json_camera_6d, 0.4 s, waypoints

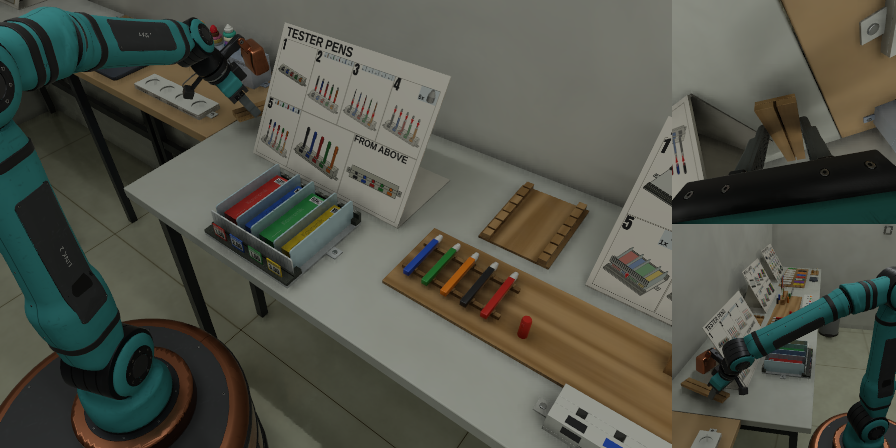R -210 -289 1317, 47 45 76, -50 -57 65, 43. Base. Camera 734, -5 -73 -68
{"arm": {"position": [-0.210, -0.289, 1.317], "rotation": [-0.728, 0.684, 0.042, -0.502, -0.574, 0.647], "gripper": 0.043}, "base": [0.000, 0.000, 0.000]}

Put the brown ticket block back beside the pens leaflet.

{"arm": {"position": [-0.125, -0.329, 1.370], "rotation": [-0.837, 0.347, 0.424, 0.086, -0.681, 0.727], "gripper": 0.034}, "base": [0.000, 0.000, 0.000]}
